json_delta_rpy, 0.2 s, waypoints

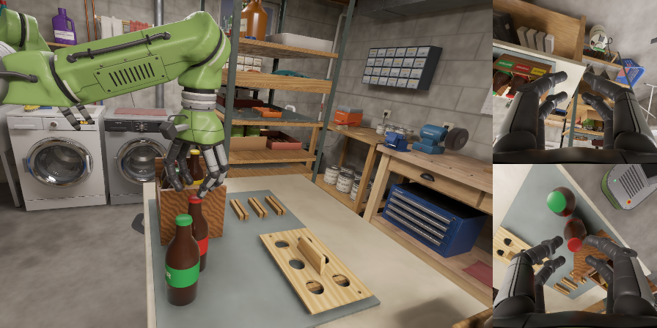R 597 -221 211, 0 0 -100, -71 70 0, 33, tips 18 -25 146, 18 24 147, -18 25 147, -18 -24 146. L 341 188 240, 44 0 -90, -21 97 -10, 23, tips 19 20 146, 18 -20 147, -18 -20 146, -18 20 146. Base. Camera 505 -670 431, 38 86 -34, 93 -36 11

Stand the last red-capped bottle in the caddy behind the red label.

{"right": {"position": {"x": 0.0, "y": 0.0, "z": -10.0}, "rotation": {"roll": -0.2, "pitch": -0.1, "yaw": -0.5}, "grip": 0.20, "thumb": {"thumb_x": 0.0, "thumb_y": 5.0, "thumb_z": 0.0}, "index": {"index_x": 0.0, "index_y": -5.0, "index_z": 0.0}, "middle": {"middle_x": 0.0, "middle_y": -5.0, "middle_z": 0.0}, "ring": {"ring_x": 0.0, "ring_y": 4.0, "ring_z": 0.0}}, "left": {"position": {"x": 0.6, "y": 0.3, "z": 0.0}, "rotation": {"roll": 0.2, "pitch": 0.6, "yaw": 0.1}, "thumb": {"thumb_x": 0.0, "thumb_y": 0.5, "thumb_z": 0.0}, "index": {"index_x": 0.0, "index_y": 0.2, "index_z": 0.0}, "middle": {"middle_x": 0.0, "middle_y": -0.1, "middle_z": 0.0}, "ring": {"ring_x": 0.0, "ring_y": 0.1, "ring_z": -0.1}}, "base": {"forward": 0.4, "left": -0.1, "turn_left": 0.0}}
